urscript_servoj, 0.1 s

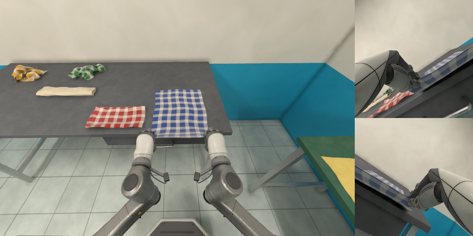R joints -8 23 -44 125 -60 -50 68, 492 -131 865, 74 2 -67, 67 1 74, 0, tips 17 41 135, 24 54 136, 7 56 137, -12 51 131. L joints -8 18 -46 124 -64 -53 66, 488 108 864, 74 1 -68, -68 -1 -74, 0, tips 17 -43 135, 26 -55 136, 6 -54 137, -11 -51 132. Torso joints 690. Base. Head 0 48. Camera 130 0 1387, 67 0 -74, 0 -100 0
servoj([-0.1343, 0.3992, -0.7743, 2.1828, -1.0551, -0.8776, 1.1898]) # right
rq_move(255) # right
set_thumb([0.017, 0.041, 0.135]) # right
set_index([0.024, 0.054, 0.136]) # right
set_middle([0.007, 0.056, 0.137]) # right
set_ring([-0.012, 0.051, 0.131]) # right
servoj([-0.1375, 0.3135, -0.8054, 2.1570, -1.1085, -0.9170, 1.1559]) # left
rq_move(255) # left
set_thumb([0.017, -0.043, 0.135]) # left
set_index([0.026, -0.055, 0.136]) # left
set_middle([0.006, -0.054, 0.137]) # left
set_ring([-0.011, -0.051, 0.132]) # left
set_torso([0.690])
set_base([0.000, 0.000, 0.0000])
set_head([0.0006, 0.8376])

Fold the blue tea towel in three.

servoj([-0.0756, 0.3779, -0.7936, 2.2819, -0.8720, -1.0375, 1.0023]) # right
set_thumb([0.020, 0.067, 0.126]) # right
set_index([0.021, 0.040, 0.130]) # right
set_middle([0.006, 0.046, 0.132]) # right
servoj([-0.0863, 0.2811, -0.8158, 2.2568, -0.9272, -1.0594, 0.9528]) # left
set_thumb([0.020, -0.068, 0.125]) # left
set_index([0.022, -0.041, 0.130]) # left
set_middle([0.006, -0.046, 0.132]) # left
set_base([0.000, 0.000, -0.0001])
set_head([-0.0014, 0.8368])
